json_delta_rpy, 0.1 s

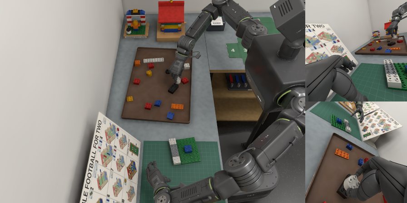R 403 -270 80, 0 -1 -100, 67 74 -1, 16, tips 13 19 104, 13 58 105, 6 37 54, -8 34 50, -18 34 45. L 576 228 66, -28 -51 -81, -56 78 -30, 81, tips 13 10 103, 18 -89 104, 3 -90 105, -11 -90 102, -24 -88 86. Base. Camera 626 634 1093, -5 -61 -79, -99 14 -5

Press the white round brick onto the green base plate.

{"right": {"position": {"x": 0.1, "y": 27.5, "z": 1.5}, "rotation": {"roll": -0.3, "pitch": 0.1, "yaw": -1.1}, "grip": 0.01, "middle": {"middle_x": 0.0, "middle_y": 1.0, "middle_z": -1.5}, "ring": {"ring_x": 0.1, "ring_y": 1.0, "ring_z": -1.5}, "little": {"little_x": -0.6, "little_y": -0.3, "little_z": -1.6}}}
